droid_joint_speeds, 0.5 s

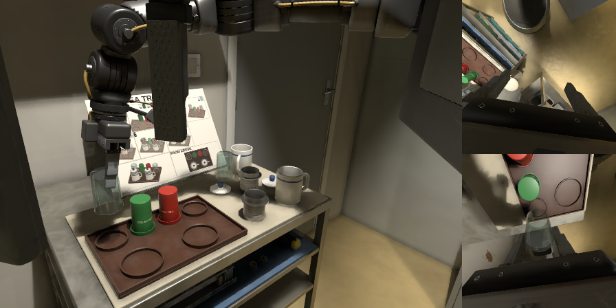R joints 91 11 -106 60 -65 9 89, 662 -111 174, 11 16 -98, -81 59 0, 53. L joints 138 37 -116 138 -65 29 -171, 372 241 388, 0 0 -100, 0 100 0, 110. Torso joints 870. Base. Camera 286 361 442, 22 -91 -36, -97 -24 2

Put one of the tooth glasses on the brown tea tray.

[-0.19, -0.07, -0.05, -0.19, 0.14, -0.05, -0.10, 0.63, 0.00, 0.01, 0.00, 0.01, 0.00, 0.00, -0.01, 0.00, 0.000, 0.000, 0.000, 0.000]
